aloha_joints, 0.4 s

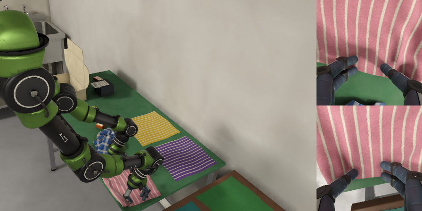R joints -5 19 53 9 -108 14, 486 -167 18, 4 0 -100, 99 -15 4, 41, tips 0 -30 146, 12 29 147, -12 29 146. L joints -18 33 29 10 -98 14, 514 60 18, 4 0 -100, -100 4 -4, 42, tips 0 30 145, 12 -29 147, -12 -29 147. Torso joints 843. Base. Camera -47 -890 1071, 55 65 -52, 80 -60 9
[-0.318, 0.570, 0.513, 0.174, -1.716, 0.249, 0.33, 0.000, 0.030, 0.145, 0.012, -0.029, 0.147, -0.012, -0.029, 0.147, -0.095, 0.323, 0.919, 0.157, -1.882, 0.237, 0.33, 0.000, -0.030, 0.146, 0.012, 0.029, 0.147, -0.012, 0.029, 0.146, 0.843, 0.000, 0.000, 0.000]

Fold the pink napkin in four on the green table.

[-0.316, 0.589, 0.467, 0.172, -1.690, 0.243, 0.34, 0.000, 0.030, 0.146, 0.012, -0.030, 0.147, -0.012, -0.030, 0.147, -0.095, 0.333, 0.893, 0.156, -1.867, 0.235, 0.33, 0.000, -0.030, 0.145, 0.012, 0.029, 0.147, -0.012, 0.029, 0.146, 0.842, 0.000, 0.000, 0.000]
